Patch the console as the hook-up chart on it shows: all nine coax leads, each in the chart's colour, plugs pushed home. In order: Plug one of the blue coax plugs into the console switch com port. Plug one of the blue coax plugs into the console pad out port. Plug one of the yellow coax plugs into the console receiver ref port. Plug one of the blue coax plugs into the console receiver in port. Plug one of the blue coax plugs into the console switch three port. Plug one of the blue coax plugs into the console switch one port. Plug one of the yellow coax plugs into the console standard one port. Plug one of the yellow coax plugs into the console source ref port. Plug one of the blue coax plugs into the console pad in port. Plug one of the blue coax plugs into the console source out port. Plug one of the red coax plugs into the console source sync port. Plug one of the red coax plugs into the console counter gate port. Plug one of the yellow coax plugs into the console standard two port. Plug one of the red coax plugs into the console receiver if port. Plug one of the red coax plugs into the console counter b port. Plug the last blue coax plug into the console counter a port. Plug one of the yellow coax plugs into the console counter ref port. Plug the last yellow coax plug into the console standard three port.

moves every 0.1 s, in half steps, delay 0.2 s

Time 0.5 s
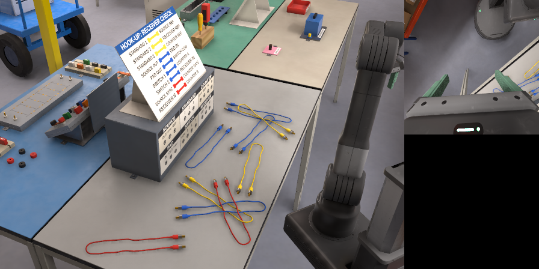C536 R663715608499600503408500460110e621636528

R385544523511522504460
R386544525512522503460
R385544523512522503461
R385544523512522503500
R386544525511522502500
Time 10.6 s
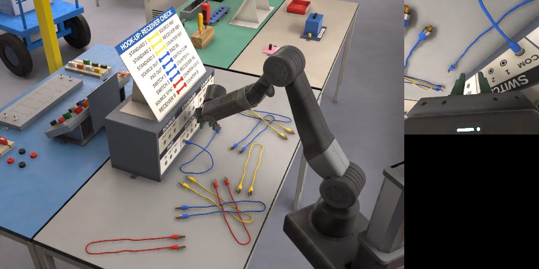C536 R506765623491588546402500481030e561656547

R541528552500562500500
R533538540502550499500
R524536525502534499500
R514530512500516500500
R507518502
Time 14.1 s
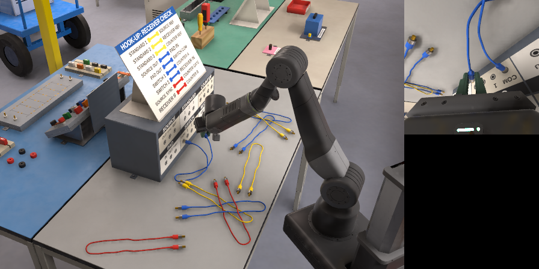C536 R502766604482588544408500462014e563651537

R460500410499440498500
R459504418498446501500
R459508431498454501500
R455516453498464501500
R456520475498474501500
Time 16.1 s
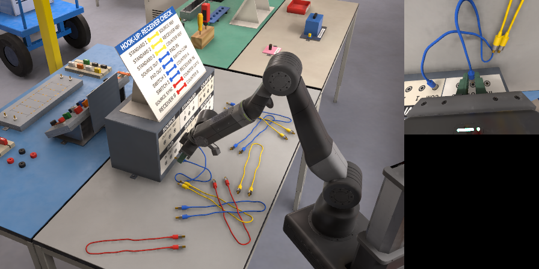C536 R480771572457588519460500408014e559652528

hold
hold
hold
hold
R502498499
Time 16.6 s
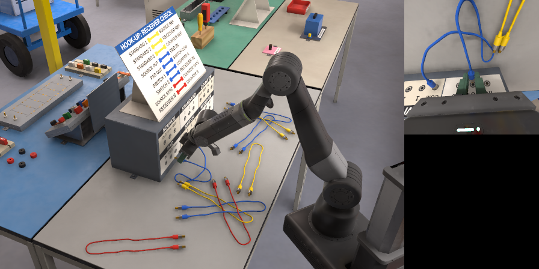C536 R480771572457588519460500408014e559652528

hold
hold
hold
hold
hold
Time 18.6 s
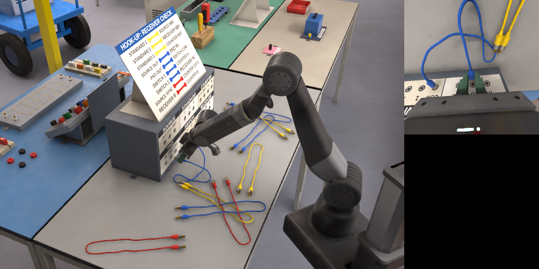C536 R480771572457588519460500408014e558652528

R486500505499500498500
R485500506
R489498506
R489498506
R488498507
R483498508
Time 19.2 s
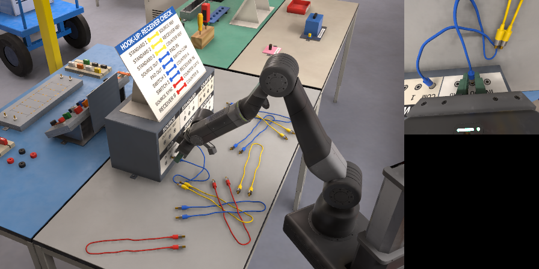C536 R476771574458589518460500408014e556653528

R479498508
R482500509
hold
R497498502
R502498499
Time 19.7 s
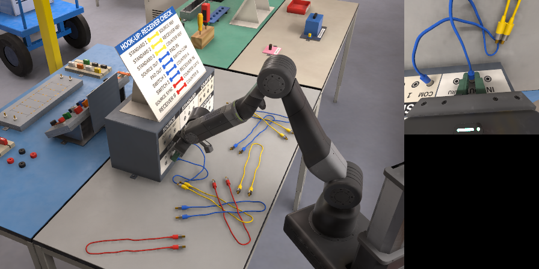C536 R473771575459589518460500408014e554655529

hold
R502498499
hold
hold
hold
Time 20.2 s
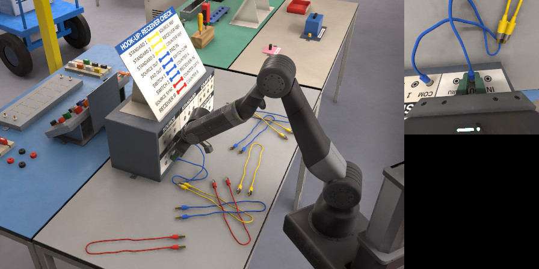C536 R473771575458589518460500408014e555655529

R502498499501498502516
hold
hold
hold
hold
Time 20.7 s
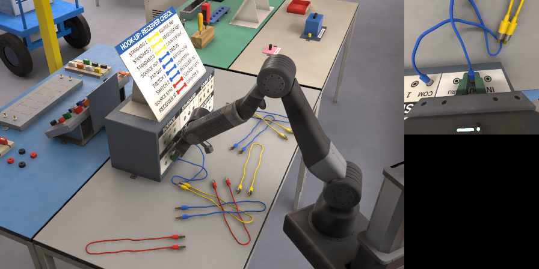C536 R473771575457589519461500408018e555655529

hold
R508492501500502500500
R517478500500506500500
R532466506500518500500
R552464516500532500500
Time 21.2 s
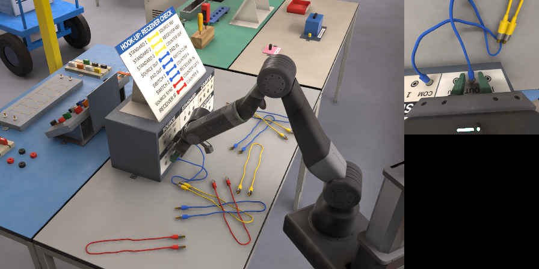C536 R474770575458589519460500408030e557653528

R566472528500544500500
R570482533500552500500
R572492536500556500500
R574498539500560500500
R578500544500564500500
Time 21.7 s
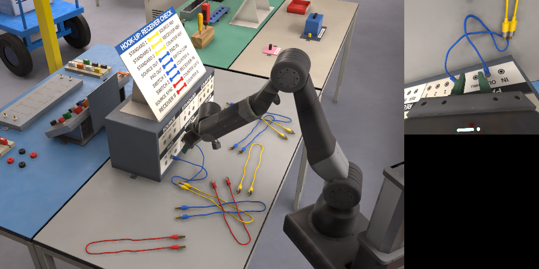C536 R488764580466589531433500426030e564648527

R582502546501568502500
R585504547501570502500
R585504547500572500500
R586504548502572499500
R586504548502572499500
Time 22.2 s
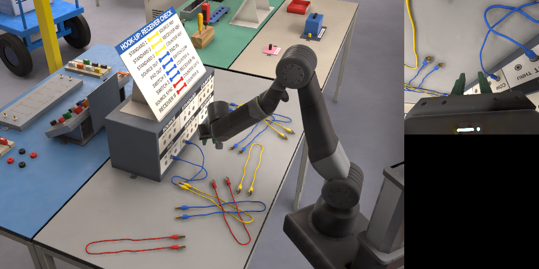C536 R509764592489589545403500478030e568647530

R586504545500572500500
R586506545500572500500
R586504545500570500500
R585504544500570500500
R583504545500572500500
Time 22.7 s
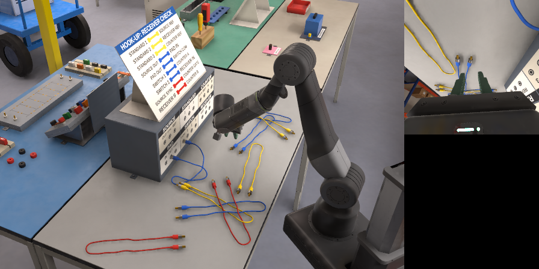C536 R532766605520588542410500544030e568649537

R583506545499572498500
R585506544499570498500
R584504542502570499500
R581504542502570499500
R581504542500570500500
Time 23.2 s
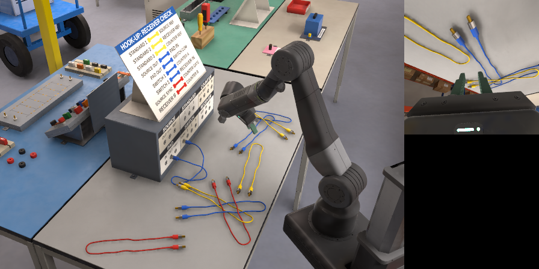C536 R555767618542589519458501591030e570653551

R582506543500568500500
R582506543502568499500
R578508541502568499500
R575510541500566500500
R569516536500560500500
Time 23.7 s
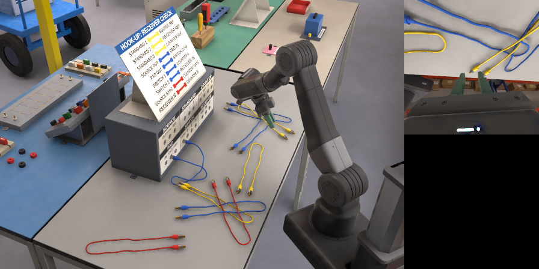C536 R579769631545588486530500596030e578662572

R557522530500548500500
R540522520500534500500
R520522510502518499500
R508516504502508499500
hold
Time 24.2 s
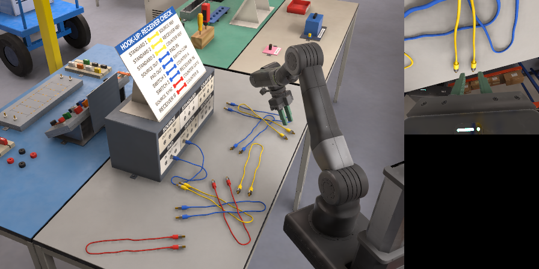C536 R594774639534588468568501574030e586669583

hold
R500498497
hold
R504504495500502500500
R508516491500506500500
R510526490500508500500
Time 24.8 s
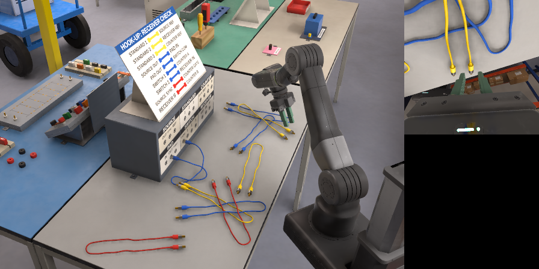C536 R595776640533588467570500571030e586670585

R505530494
R500526497
R499518498
R500510497500500500470
hold
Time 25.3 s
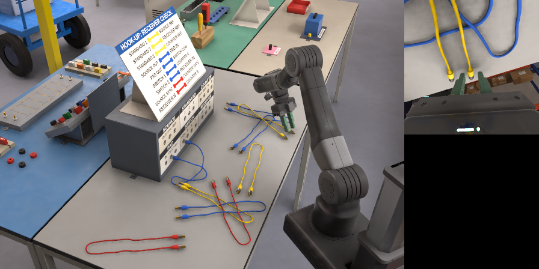C536 R596783638532588466573500568030e586673588

hold
hold
hold
hold
R499490498
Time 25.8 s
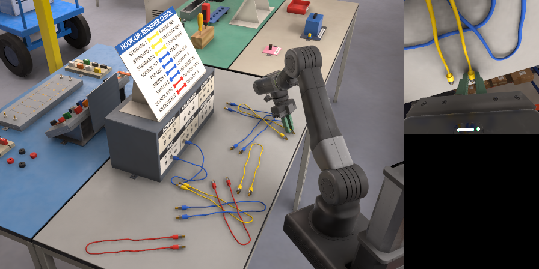C536 R596784638532588466573500568014e586673588

R496476498500496500500
R488460497500482500500
R472450499500462500500
R457454499500444500500
R449468498500432500500
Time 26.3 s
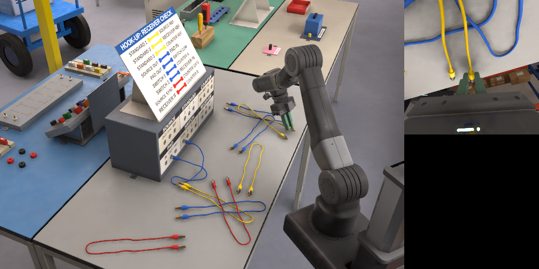C536 R595780638534588467569500572014e586671585

R447480499500428500500
R447486499500428500500
R446492501500428500500
R446494501501428502500
R444494499501428502500
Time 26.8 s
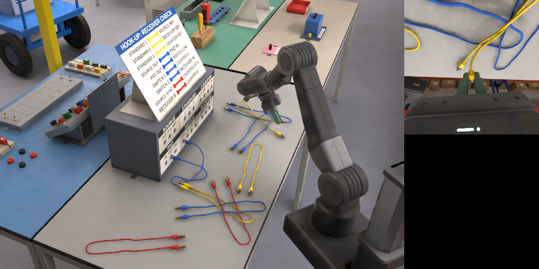C536 R580771639547588496507500600014e576663571

R444494499500426500500
R444494499500426500500
R446494501501428502500
R446494501501428502500
R444494499500428500500
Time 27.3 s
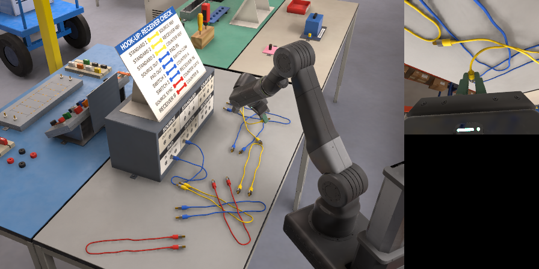C536 R566770639540588525447501585014e573658563

R443494497500428500500
R444494499500428503500
R444494499500428503500
R446494498500430500500
R449494498500434500500
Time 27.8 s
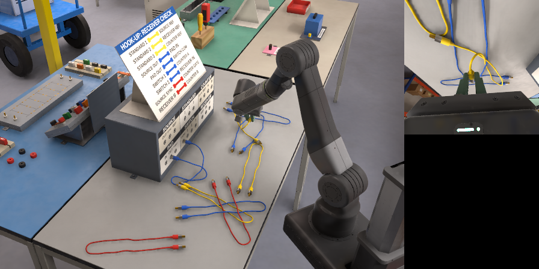C536 R550769639515588545405500531014e574654556

R453496497498438501500
R458494497498442501500
R460494497500448500500
R463496498500452500500
R463496498500454500500
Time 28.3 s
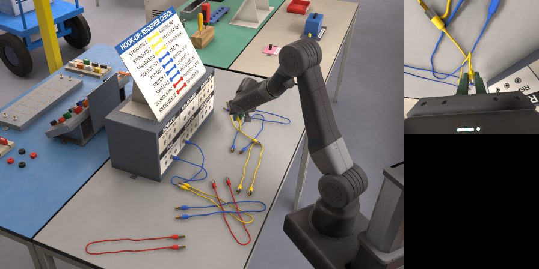C536 R535768639484588544406500466014e576652555

R463496498500454500500
R460498497500452500500
R456500501500448500500
R451502501500446500500
R450506503500452500500
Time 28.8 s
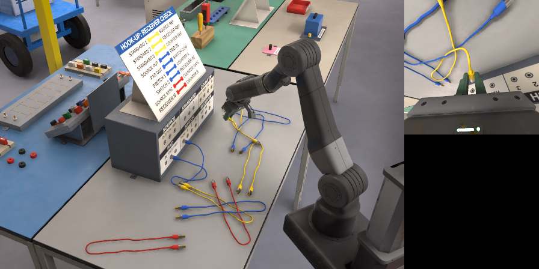C536 R524768639467588533430500429014e574655558

R448510507500462500500
R456512508500474500500
R469510506500486500500
R485506504
R496502501
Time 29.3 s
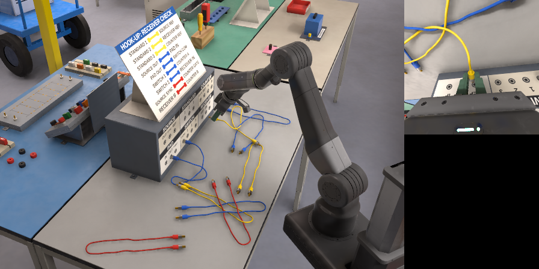C536 R512770641458589520458500409014e570660564

hold
hold
hold
hold
hold
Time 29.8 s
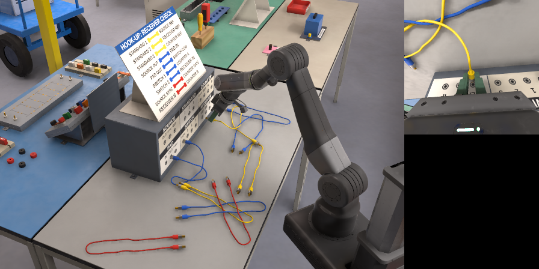C536 R509771641457588519460500408014e569662565

hold
hold
hold
hold
hold
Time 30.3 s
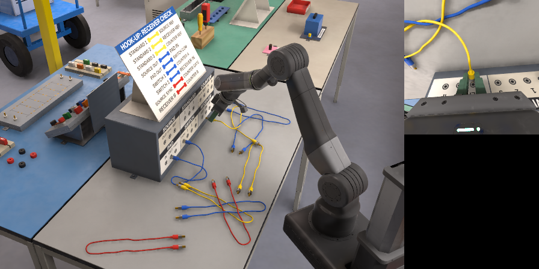C536 R509771641457588519460500408014e569662565

hold
hold
hold
hold
hold
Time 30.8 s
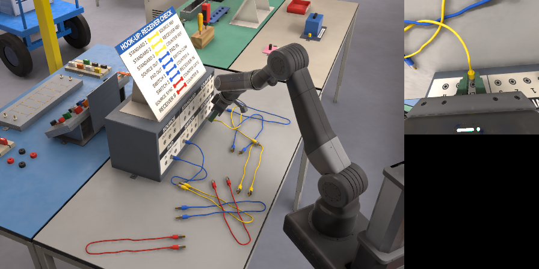C536 R509771641457588519460500408014e569662565

hold
hold
hold
hold
hold
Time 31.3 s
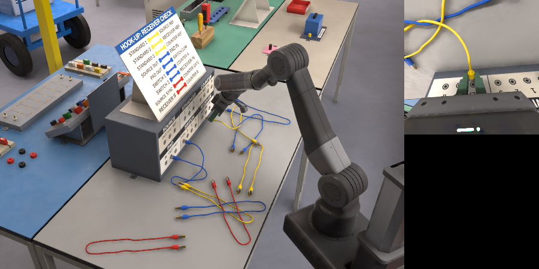C536 R509771641457588519460500408014e569662565

hold
hold
hold
hold
hold
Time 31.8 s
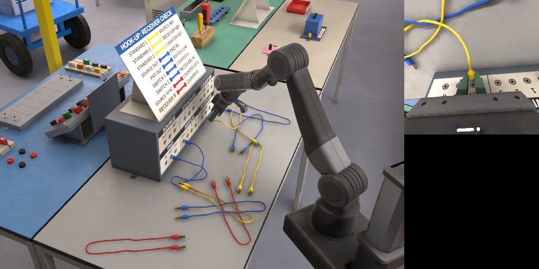C536 R509771641457588519460500408014e569662565

hold
hold
hold
hold
hold
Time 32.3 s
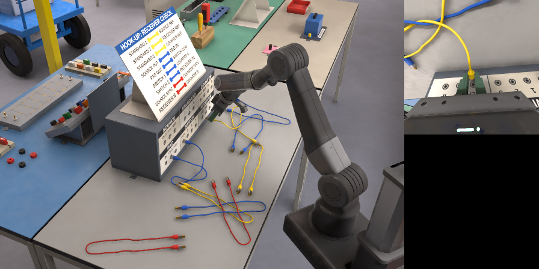C536 R509771641457588519460500408014e569662565

hold
hold
hold
hold
hold
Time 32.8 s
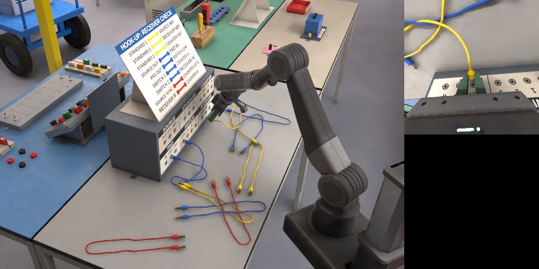C536 R509771641457588519460500408014e569662565

hold
hold
hold
R500498500
R494496502
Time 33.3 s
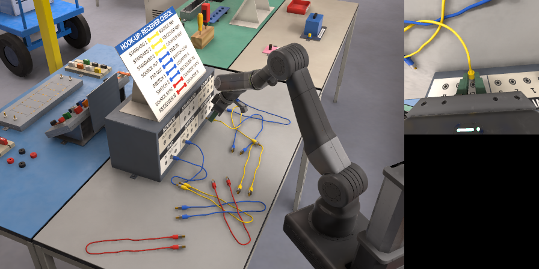C536 R509771641457588519460500408014e569662565

R488496504
R485498504
R486498505
R486498505
R486498505
